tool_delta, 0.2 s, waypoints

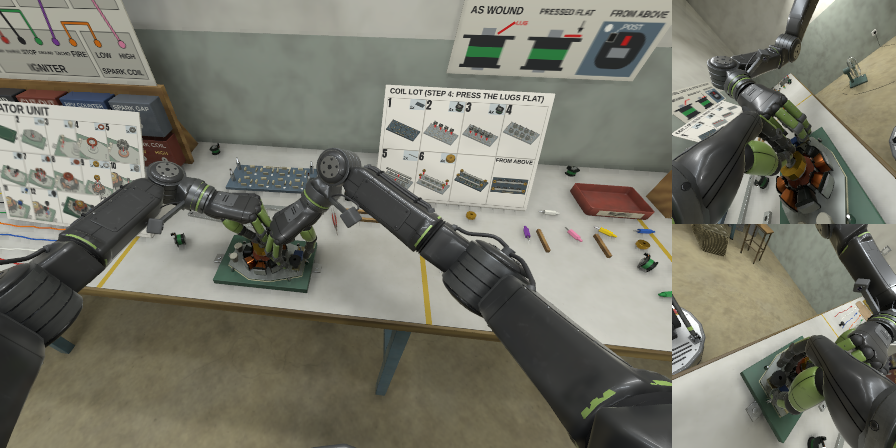R -87 510 393, -1 100 0, -93 -1 -37, 34, tips 15 22 124, 24 71 126, 7 71 125, -10 40 66, -21 39 59. L -155 491 423, 43 90 -6, -90 43 11, 0, tips 16 -46 123, 24 -51 126, 6 -50 124, -10 -43 56, -22 -42 51. Base. Head -6 46. Camera 1375, 0 72 70, 100 0 0

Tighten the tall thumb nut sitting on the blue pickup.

R502502501500499468501t500500500m499501500r500500500l500500500 L500500501500500500500t500491497i498508497m499505498r500500500l501501501 B500500500 E500500
